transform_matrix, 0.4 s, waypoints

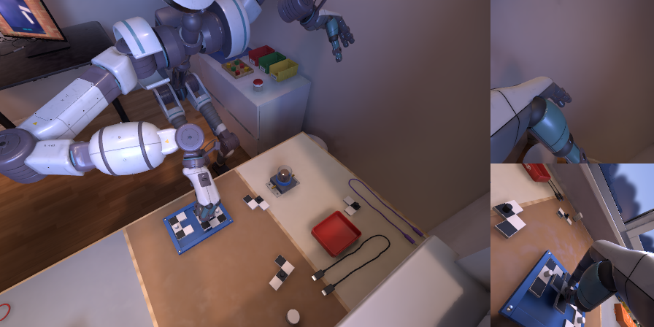R 649 -317 48, 2 -41 -91, 100 -6 5, 0, tips 21 42 153, 24 70 155, 9 55 79. L 550 400 322, 61 26 -75, 39 -92 0, 119, tips 21 14 152, 30 -130 154, 6 -130 154. Base. Camera 1010 -387 720, -51 36 -78, 61 79 -3
right matrix: 0.080 0.997 0.021 0.649 0.909 -0.064 -0.412 -0.317 -0.409 0.052 -0.911 0.048; gripper: 0.000; thumb: 0.021 0.042 0.153; index: 0.024 0.070 0.155; middle: 0.009 0.055 0.079
left matrix: 0.688 0.386 0.615 0.550 0.288 -0.923 0.257 0.400 0.666 0.000 -0.746 0.322; gripper: 0.119; thumb: 0.021 0.014 0.152; index: 0.030 -0.130 0.154; middle: 0.006 -0.130 0.154
base: 0.000 0.000 0.000

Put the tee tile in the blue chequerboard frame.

right matrix: 0.078 0.997 0.023 0.649 0.910 -0.062 -0.411 -0.318 -0.408 0.053 -0.911 0.040; thumb: 0.022 0.049 0.151; index: 0.025 0.063 0.153
